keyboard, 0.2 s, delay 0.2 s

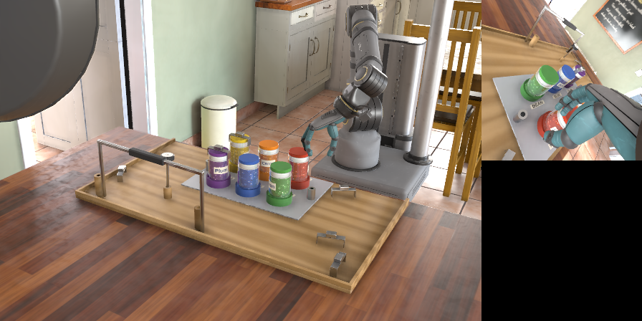R 211 572 1297, -1 100 -1, -99 -1 13, 36, tips 13 15 104, 20 63 106, 6 63 105. Base. Camera 705, 1 42 91, 100 -2 0

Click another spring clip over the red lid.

> d9 f22 s1 q1
